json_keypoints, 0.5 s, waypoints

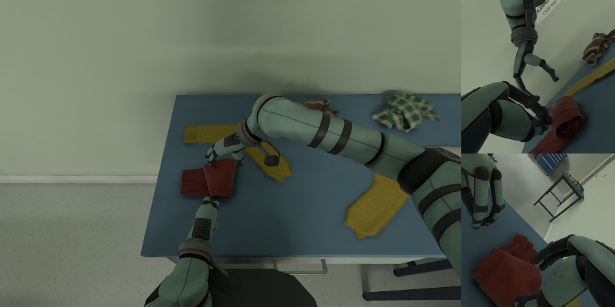R 427 12 893, 0 1 -100, 6 100 1, 50, tips 13 8 104, 18 70 105, 3 70 106. L 321 43 866, 62 -6 -79, -78 8 -62, 0, tips 11 -40 102, 21 -40 103, 2 -41 106. Base. Head 0 48. Camera 130 0 1366, 58 0 -82, 0 -100 0
{"right": {"points": [427.0, 10.3, 1012.8, 425.0, -23.0, 892.3, 428.9, 46.5, 893.2], "thumb": [12.8, 7.9, 104.3], "index": [18.1, 70.3, 105.3], "middle": [3.5, 70.1, 105.6]}, "left": {"points": [246.6, 49.8, 960.5, 312.7, 43.3, 860.1, 328.4, 41.7, 872.5], "thumb": [11.2, -40.3, 102.4], "index": [21.0, -39.9, 103.5], "middle": [2.1, -40.7, 105.8]}, "base": [0.0, 0.0, 0.000], "head": [0.000, 0.839]}

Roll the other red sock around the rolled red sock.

{"right": {"points": [425.5, -20.3, 1006.4, 424.6, -34.5, 882.3, 429.2, 34.3, 894.1], "thumb": [12.9, 7.6, 104.2], "index": [18.0, 70.5, 105.3], "middle": [3.5, 70.2, 105.6]}, "left": {"points": [246.6, 49.6, 960.5, 312.5, 43.2, 860.0, 328.5, 41.6, 872.7], "thumb": [8.2, -37.5, 103.1], "index": [20.9, -40.1, 102.8], "middle": [1.6, -41.7, 105.9]}, "base": [0.1, 0.0, 0.000]}
